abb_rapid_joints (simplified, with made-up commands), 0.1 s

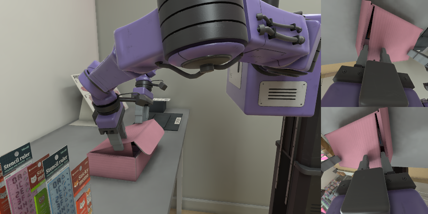R joints 99 42 68 111 -61 -59 90, 454 -47 112, 0 42 -91, -21 -89 -41, 37. L joints 101 55 66 107 -48 -69 63, 473 152 112, -6 -42 -91, 6 -91 41, 37. Torso joints 754. Base. Camera 267 735 358, 14 -96 -23, -99 -14 -1
T_ROB_R: MoveAbsJ [99.4,41.9,68.3,110.9,-61.1,-59.1,89.9], v10, fine, tool0;
T_ROB_R: g_MoveTo 37.0;
T_ROB_L: MoveAbsJ [100.7,54.9,66.2,106.8,-47.8,-68.9,63.0], v10, fine, tool0;
T_ROB_L: g_MoveTo 37.1;
Set_torso [754.4];
Set_base [0.0,0.0,0.0];

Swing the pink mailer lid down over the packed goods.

T_ROB_R: MoveAbsJ [103.3,40.0,68.1,108.7,-56.5,-62.7,96.5], v200, fine, tool0;
T_ROB_R: g_MoveTo 36.2;
T_ROB_L: MoveAbsJ [103.7,52.7,66.8,105.4,-46.3,-72.6,72.4], v150, fine, tool0;
T_ROB_L: g_MoveTo 36.0;
Set_torso [758.5];
